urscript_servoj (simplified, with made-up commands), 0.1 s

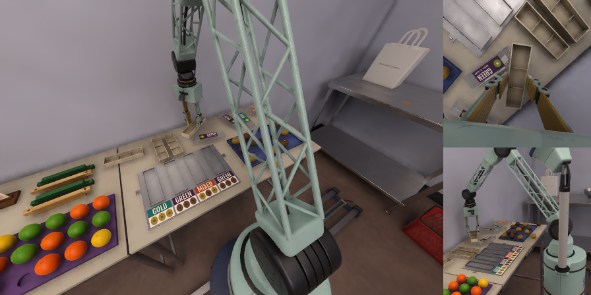R joints 4 33 106 0 41 51, 765 -48 952, 1 0 -100, 82 58 1, 52. Torso joints 63. Base. Head -30 46. Camera 50 170 1493, 60 -35 -72, -50 -87 0
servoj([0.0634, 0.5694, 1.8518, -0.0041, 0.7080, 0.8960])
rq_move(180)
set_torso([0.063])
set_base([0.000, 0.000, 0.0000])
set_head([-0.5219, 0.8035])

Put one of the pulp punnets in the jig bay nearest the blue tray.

servoj([0.0634, 0.5271, 1.9362, -0.0091, 0.6772, 0.7429])
rq_move(183)
set_base([0.000, 0.000, 0.0001])
